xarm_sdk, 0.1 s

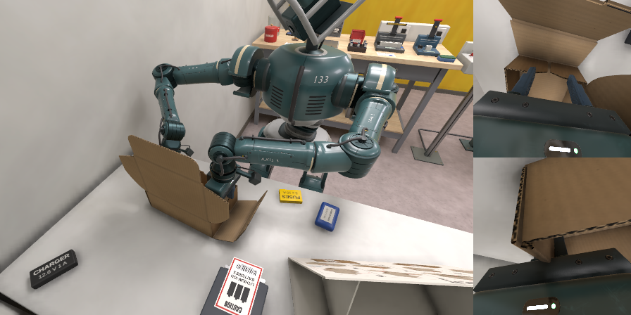R 470 -328 26, 49 -2 -87, 4 100 0, 9. L 470 -86 85, 1 -2 -100, 100 -5 1, 63. Base. Camera 823 128 628, -67 -33 -66, -44 90 0
right.set_servo_cartesian([470.0, -327.7, 25.9, 179.8, 29.4, 177.5])
right.set_gripper_position(71)
left.set_servo_cartesian([470.0, -86.2, 85.5, 179.2, 1.1, 87.3])
left.set_gripper_position(484)
base.move(0.0, 0.0, 0.0)

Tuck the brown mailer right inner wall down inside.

right.set_servo_cartesian([474.1, -331.5, 11.5, 179.9, 33.0, 176.6])
right.set_gripper_position(59)
left.set_servo_cartesian([469.5, -85.8, 72.4, 180.8, 0.5, 87.3])
base.move(0.1, 0.0, 0.0)
